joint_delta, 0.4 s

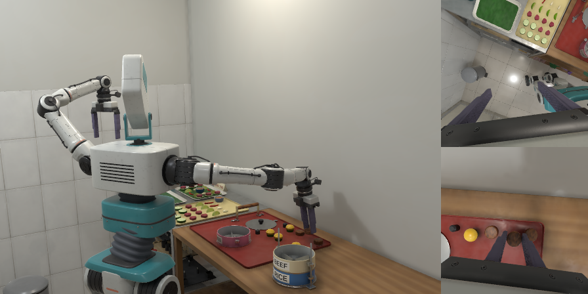R joints 77 61 -85 61 -98 74 37, 544 -541 876, 12 -9 -99, -58 -81 0, 40. L joints 13 139 11 96 142 -105 12, 299 395 1285, 0 0 -100, 0 -100 0, 128. Torso joints 391. Base. Camera -1226 -1109 1568, 86 49 -17, 49 -87 -3

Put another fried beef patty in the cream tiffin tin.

R517668518703495556629499 B500500500
